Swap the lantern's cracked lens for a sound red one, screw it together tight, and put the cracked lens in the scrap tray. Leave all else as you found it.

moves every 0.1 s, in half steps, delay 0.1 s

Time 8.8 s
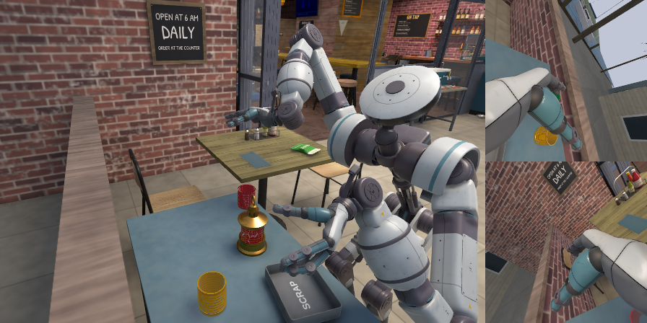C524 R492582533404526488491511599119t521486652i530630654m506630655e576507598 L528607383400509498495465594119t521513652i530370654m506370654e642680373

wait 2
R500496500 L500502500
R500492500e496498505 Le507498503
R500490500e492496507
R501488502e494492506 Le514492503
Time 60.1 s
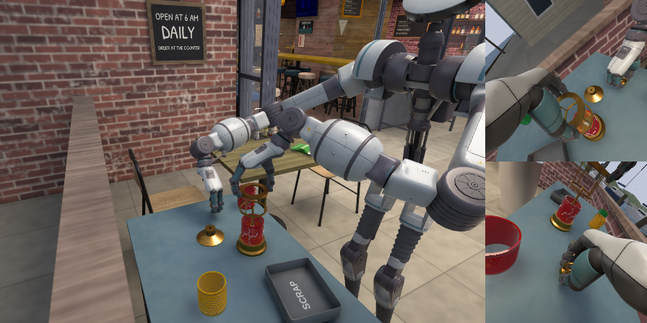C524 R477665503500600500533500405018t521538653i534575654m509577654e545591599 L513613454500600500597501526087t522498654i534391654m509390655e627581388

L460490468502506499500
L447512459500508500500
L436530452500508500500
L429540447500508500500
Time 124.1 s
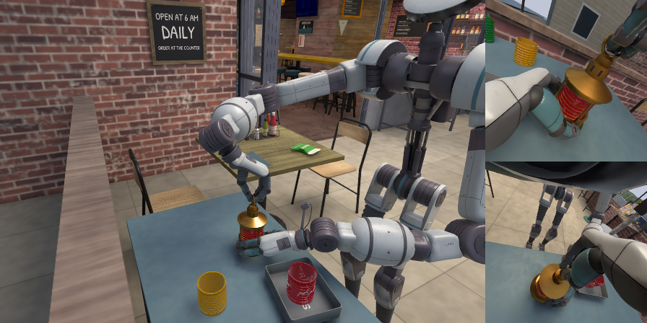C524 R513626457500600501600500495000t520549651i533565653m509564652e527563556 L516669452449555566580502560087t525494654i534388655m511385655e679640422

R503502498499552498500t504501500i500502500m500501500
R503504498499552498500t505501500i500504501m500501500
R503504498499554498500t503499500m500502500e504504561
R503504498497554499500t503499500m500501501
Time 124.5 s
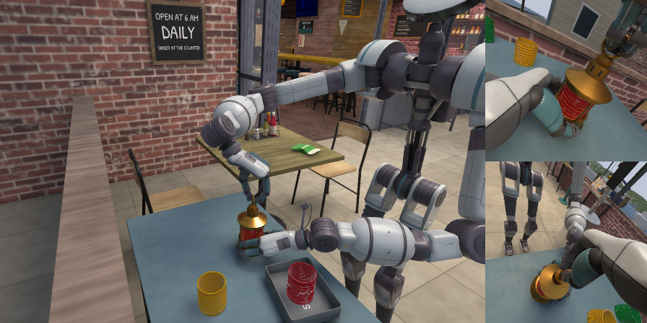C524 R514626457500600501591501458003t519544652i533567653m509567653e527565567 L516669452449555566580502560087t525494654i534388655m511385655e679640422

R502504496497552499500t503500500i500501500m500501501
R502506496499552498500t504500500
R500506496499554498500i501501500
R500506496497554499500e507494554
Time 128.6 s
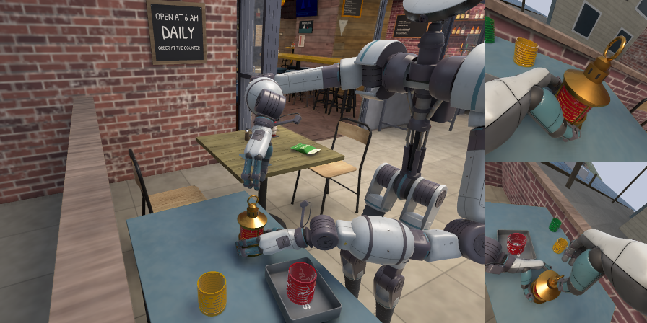C524 R518606457500600500451499413045t521525653i534590654m509591655e530556595 L516668452450556566580500560101t525501653i534380655m511379655e679640422

R550468545 L509494492t497507500i500494500m499494500e508494486
R547472539 L517488482m499498500e514490477
R537478531 L525482471i499501500m499501500e522488470
R526490520 L531474458m499502500
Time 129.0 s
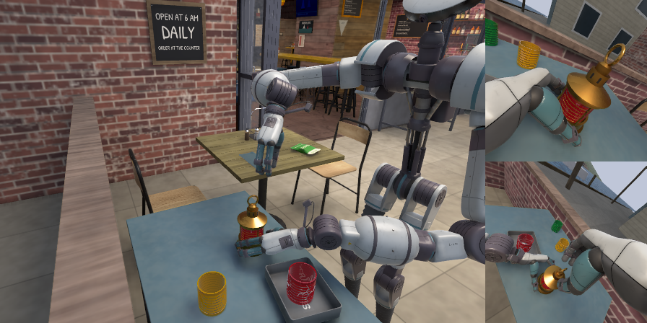C524 R528599465499600499451499413045t521525653i534590654m509591655e532552603 L519665448450556566580501560114t522508653i534375655m510374655e682638418

R513496511 L537468450
R507498503 L542460442
R503500501 L547456439
L547458442
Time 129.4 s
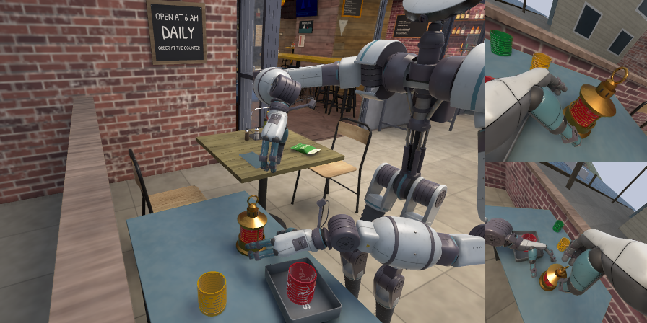C524 R530599466500600499451500413045t521525653i534590654m509591655e533552604 L528656435450556566579501561113t522508653i533376655m509375655e691633407

L542464446
L533470457
L524478467
L517486478
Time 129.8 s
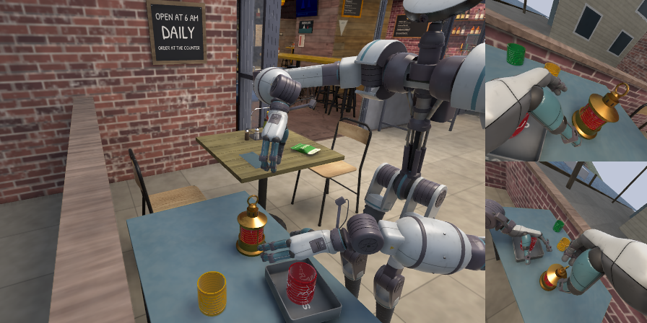C524 R530599466500600500451500413045t521525653i534590654m509591655e533552604 L536649426450556566580501561113t522508653i533376655m509375655e699628398

L511492487
L504496495
hold
hold
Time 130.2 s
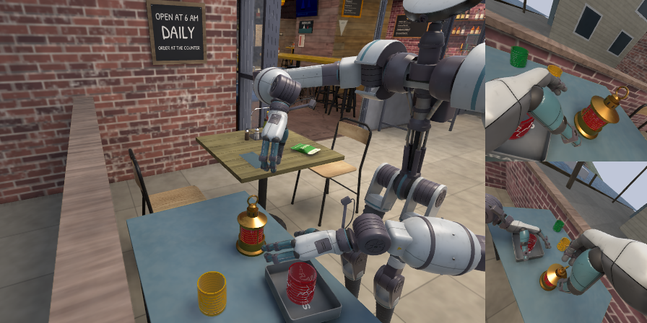C524 R530599466500600500451500413045t521525653i534590654m509591655e533552604 L537647424450556566580500560113t522508653i533376655m509375655e700626397

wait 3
R501500502
hold
hold
R502500499
hold
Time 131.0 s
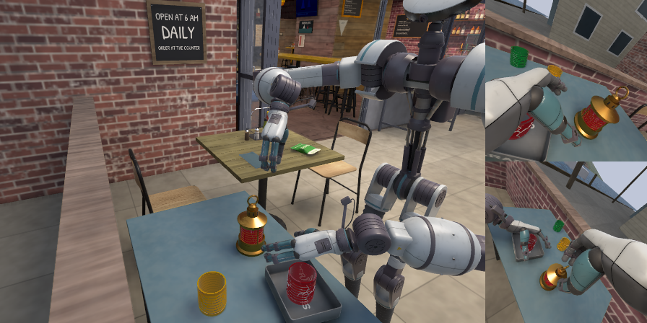C524 R530599467500600500451500413045t521525653i534590654m509591655e533552604 L537647424450556566580500560113t522508653i533376655m509375655e700626397

R500500500
hold
hold
hold
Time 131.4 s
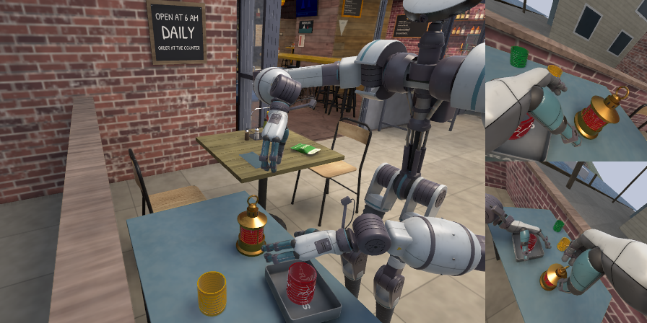C524 R530598467500600500451500413045t521525653i534590654m509591655e533552604 L537647424450556566580500560113t522508653i533376655m509375655e700626397

hold
hold
hold
hold
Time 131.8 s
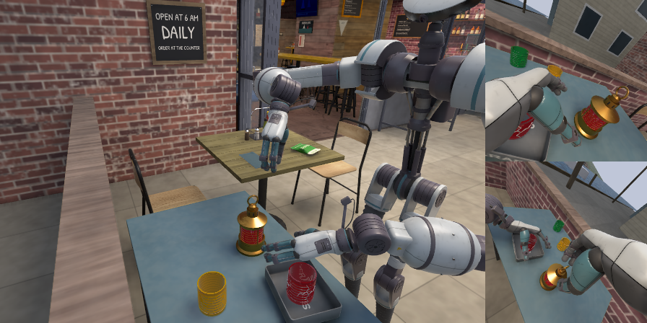C524 R530598467500600500451500413045t521525653i534590654m509591655e533552604 L537647424450556566580500560113t522508653i533376655m509375655e700626397

done
